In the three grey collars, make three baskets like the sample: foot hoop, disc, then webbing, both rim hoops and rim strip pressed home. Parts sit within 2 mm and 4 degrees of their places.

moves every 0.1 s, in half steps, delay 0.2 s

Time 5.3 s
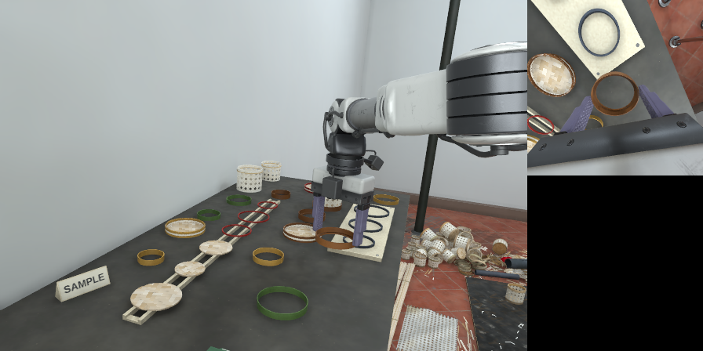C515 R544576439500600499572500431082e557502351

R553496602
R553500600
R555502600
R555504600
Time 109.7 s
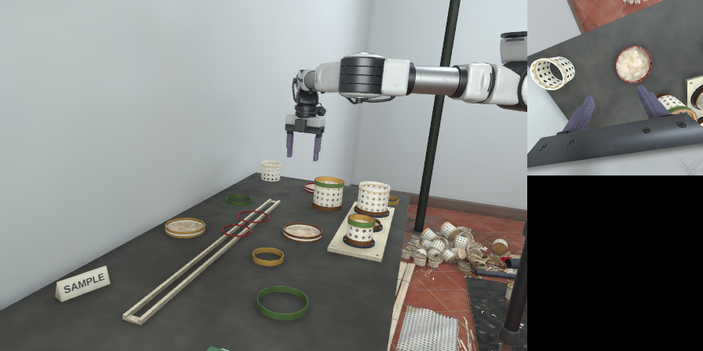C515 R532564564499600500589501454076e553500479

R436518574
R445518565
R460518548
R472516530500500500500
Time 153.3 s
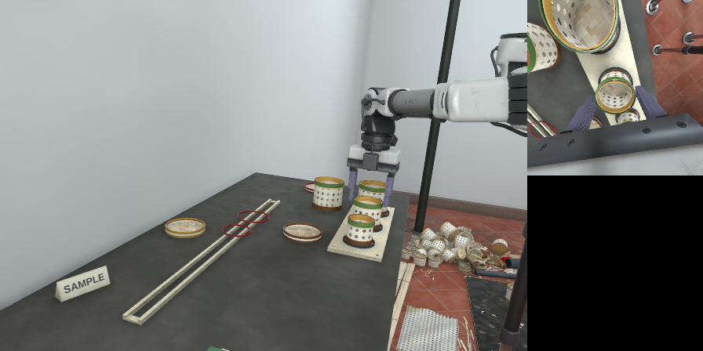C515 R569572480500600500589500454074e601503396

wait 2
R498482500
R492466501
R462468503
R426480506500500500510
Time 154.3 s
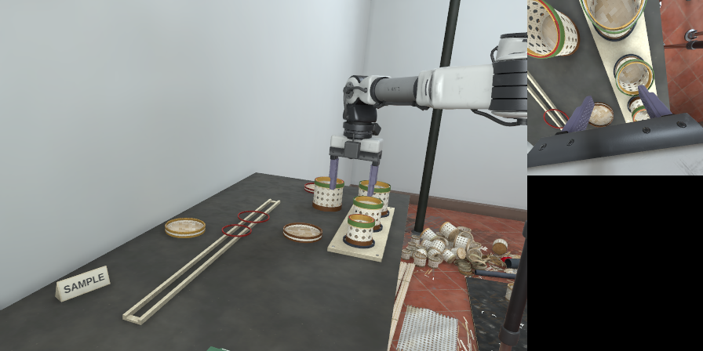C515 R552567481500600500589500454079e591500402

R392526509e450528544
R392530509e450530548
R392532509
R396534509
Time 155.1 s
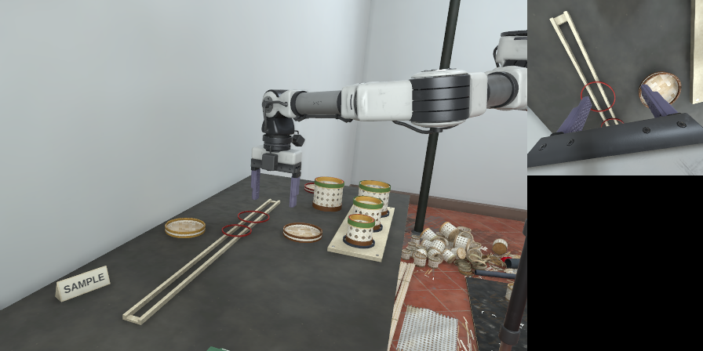C515 R507578485499600500589500454089e571508423

R482512502
hold
hold
hold
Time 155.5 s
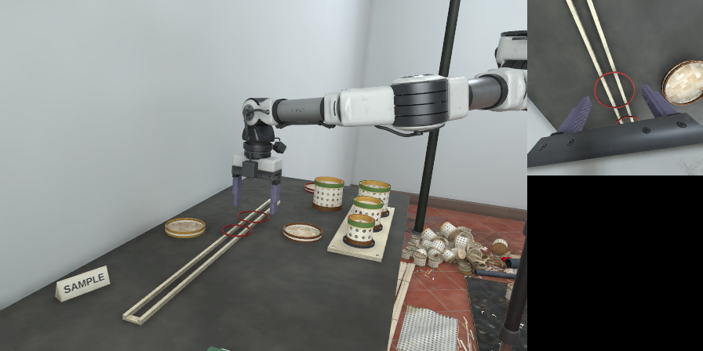C515 R500581486499600500589501454089e568509427

hold
R500514500
R498528498
R498526500
R500516500
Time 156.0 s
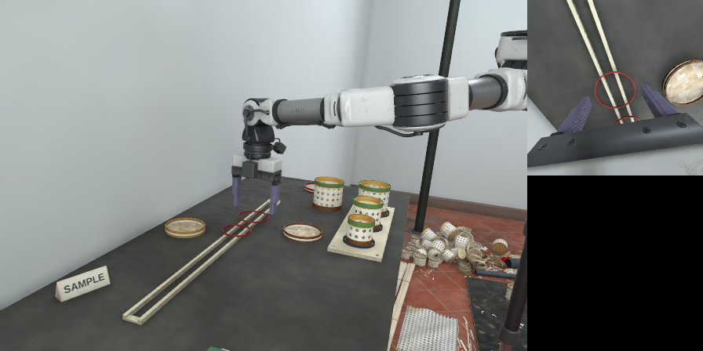C515 R500583486498600500589501454089e568510427

hold
hold
R500500500500500500486
hold
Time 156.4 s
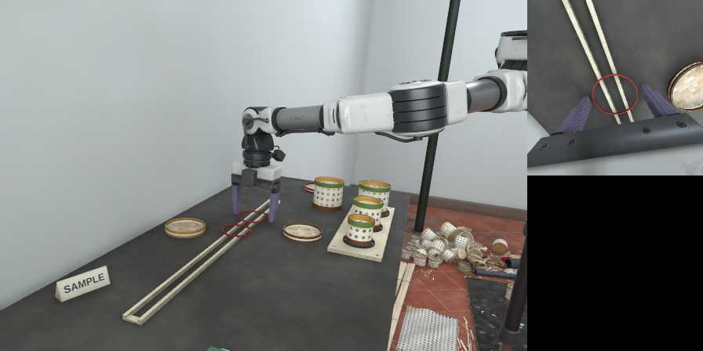C515 R500586486498600500589501454089e568511427

hold
hold
hold
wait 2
R500500500500500500497
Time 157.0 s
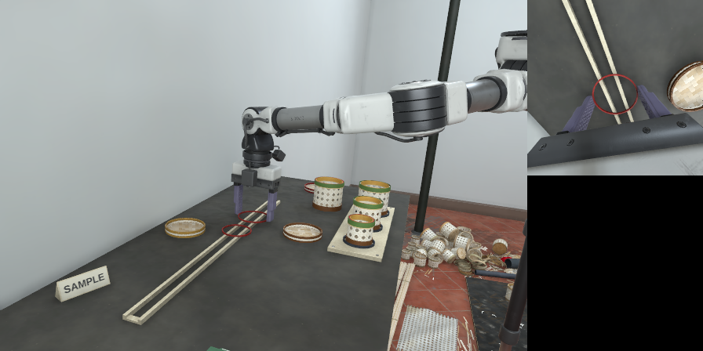C515 R500586486498600500589501454077e568511427

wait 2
R508484501
R520466504
R543452510
R566450519
R586452523
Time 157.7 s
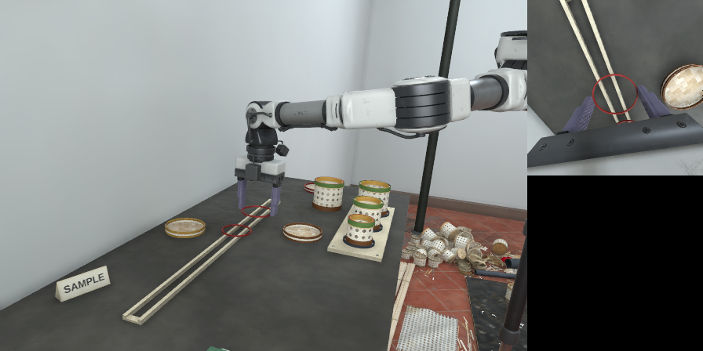C515 R505580487498600500589501454077e570508424

R596456524e525486466
R601462528e524488470
R603468527
R605472527
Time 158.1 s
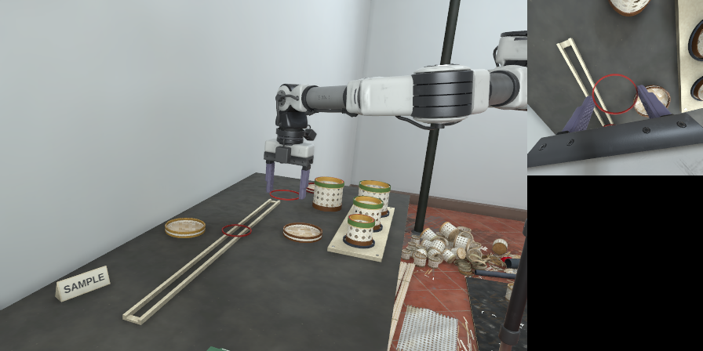C515 R522572491498600500589501454077e574505418

R605474529
R605476529
R607478529
R607482529
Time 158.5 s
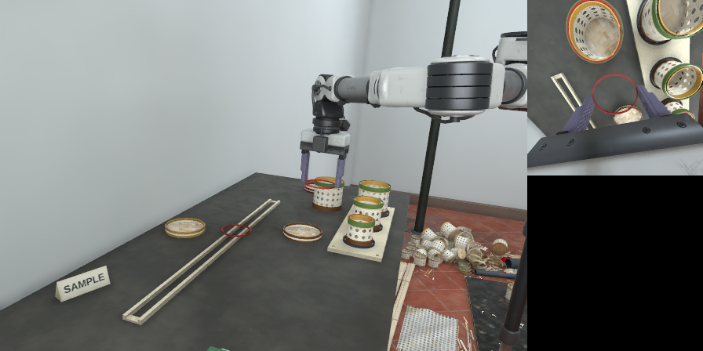C515 R547565498499600500589501454077e579500413

R607486529
R599492528
R586498525
R562506519
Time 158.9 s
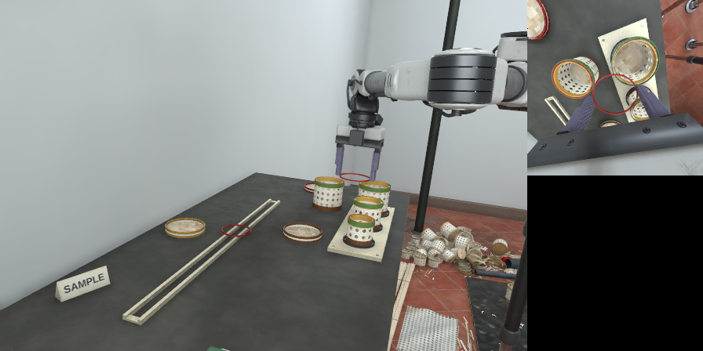C515 R570562504500600499589500454077e578498414

R537510511
R517508507
R506504501
hold
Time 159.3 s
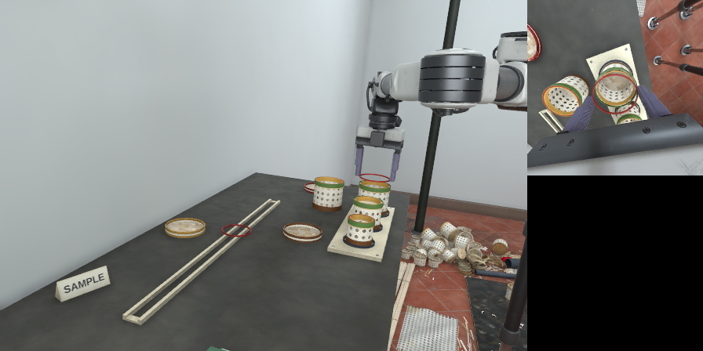C515 R579564506500600499589500454077e576499416

R500500500
hold
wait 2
R498510500e500512498
R498518500
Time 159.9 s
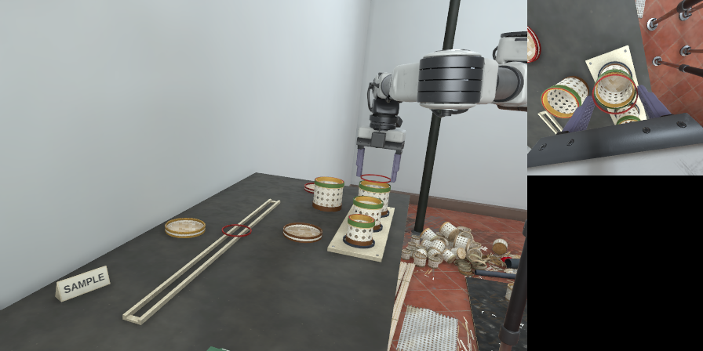C515 R579564506500600500589499454077e576499416

R500520500
R500514502500500500507
hold
R500502500
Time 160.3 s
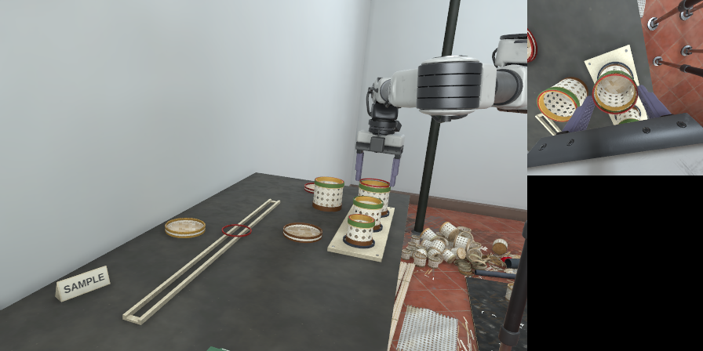C515 R579567506500600500589499454077e575502417

hold
hold
R500494500
R500490500500500500483
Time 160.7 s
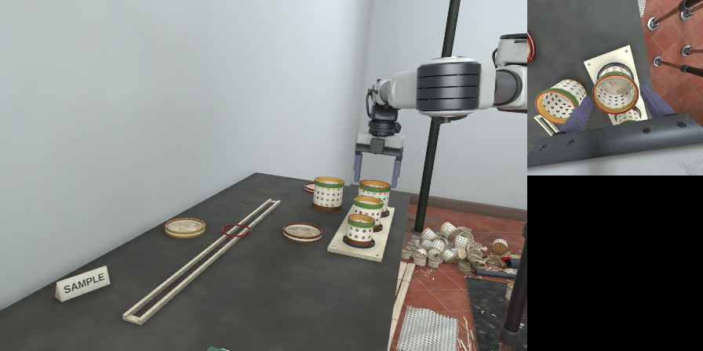C515 R579568506501600499589499454084e575502417

hold
hold
hold
hold
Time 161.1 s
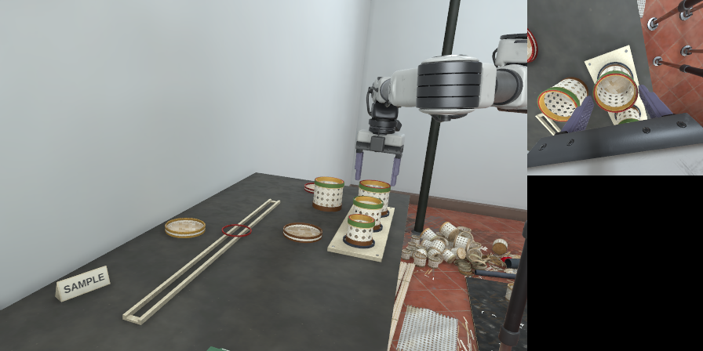C515 R579567506500600499589499454067e575501416

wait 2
R500506500
R500514500
R500518500
R500518498
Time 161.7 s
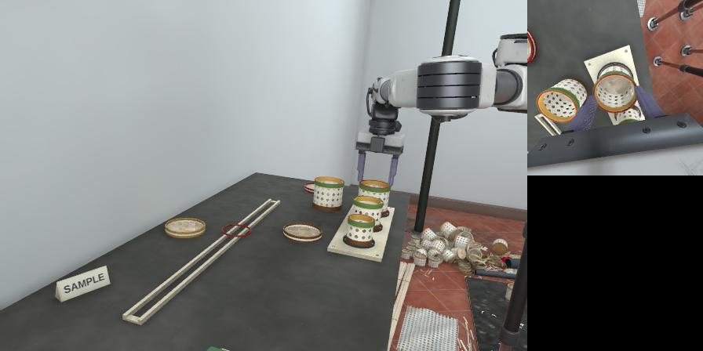C515 R579567506500600500589499454067e575502417

R500520498
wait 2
R498494498
R492472495
R464468483
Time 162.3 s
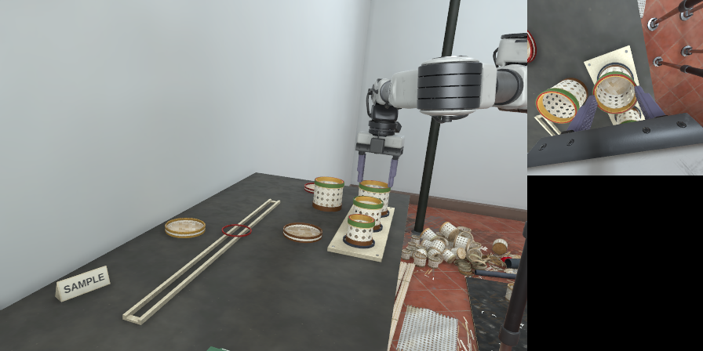C515 R579568506501600500589499454067e575502417

R437482467500500500509
R416500457
R408508454e528508470
R408512452e522512478
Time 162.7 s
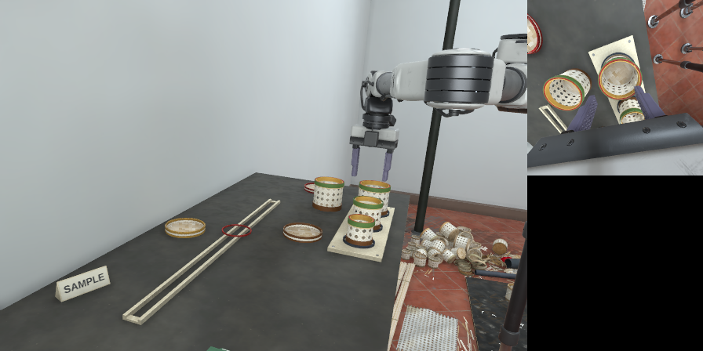C515 R570563502501600500589499454067e580499411

R408514452
R408518452
R408518452500500502500
R410520453
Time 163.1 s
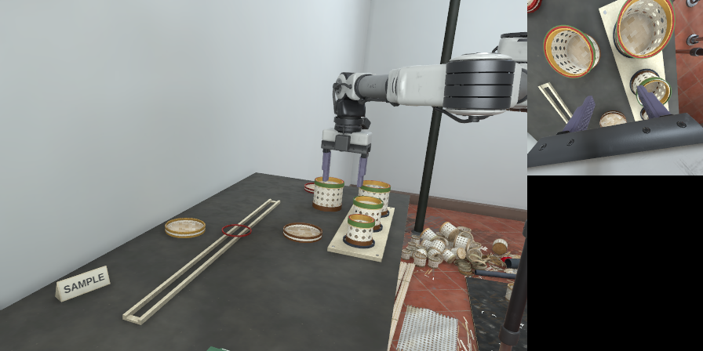C515 R550566492501600500589499454076e584501408

R410520453
R410522453
R410522453
R410522453
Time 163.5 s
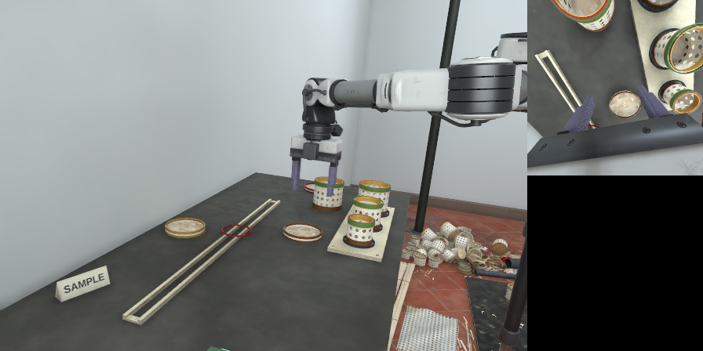C515 R533569483500600500589500454076e583502408

R410524455
R410526455e476522526
R410526457
R418524461
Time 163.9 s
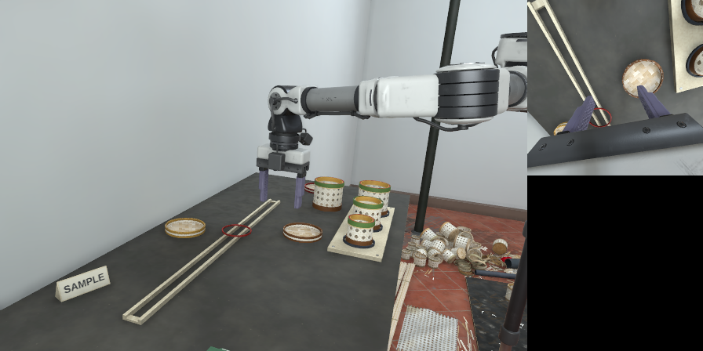C515 R510574472500600500589500454076e578506414

R431522466
R452520476
R469516485
R483508493
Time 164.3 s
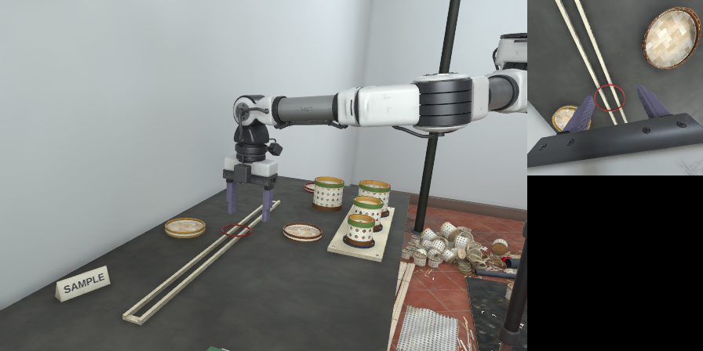C515 R494579463499600500589501454076e573509420

hold
hold
hold
hold
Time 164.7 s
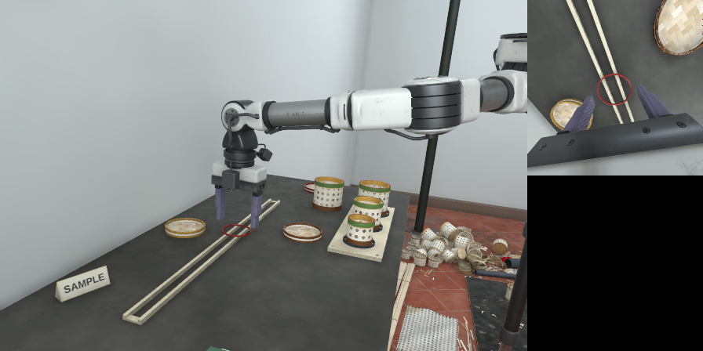C515 R491581462498600500589501454076e572509422

R500514502
R500526502
R500526502
R500516500
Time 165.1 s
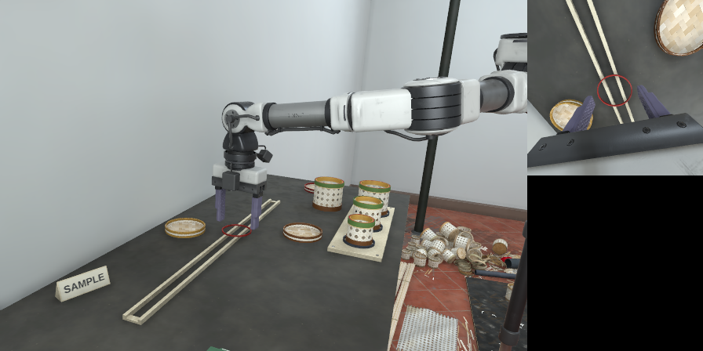C515 R491583462498600500589501454076e572511422

R500506500
R500502500
R500500500500500500487
hold
